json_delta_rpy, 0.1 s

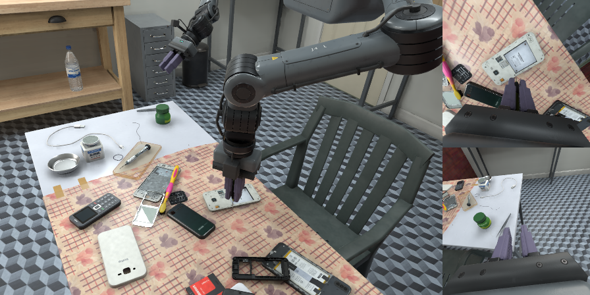R 454 -265 120, 77 28 -58, 35 -94 0, 22. L 486 369 53, 0 0 -100, -68 73 0, 10. Base. Camera 782 882 579, -37 -74 -56, -91 41 5

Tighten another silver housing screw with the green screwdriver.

{"left": {"position": {"x": 0.2, "y": -0.5, "z": -1.0}, "grip": 0.00}}
